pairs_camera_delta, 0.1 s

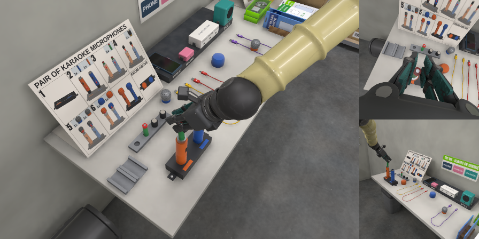R -4 3 734, -53 19 83, 57 -64 51, 17. Base. Camera 815, 1 -62 -79

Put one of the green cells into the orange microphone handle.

position x=+4 y=+6 z=+3 rotation rx=+1.7 ry=-1.8 rz=+2.1 grip=-17
